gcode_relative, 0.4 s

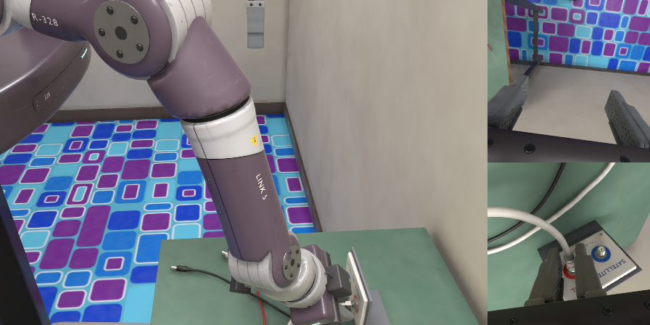R 568 -252 860, 49 37 -79, -8 92 38, 19. L 447 171 1119, 0 0 -100, 0 100 0, 94. Base. Camera 450 -711 1410, -3 83 -55, 100 2 -1

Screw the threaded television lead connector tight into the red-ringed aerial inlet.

T1 G91 G1 X-0.2 Y-0.4 Z1.2 A-20.9 B-1.4 C0.1 S18.6
T2 G91 G1 X0.0 Y0.8 Z-0.1
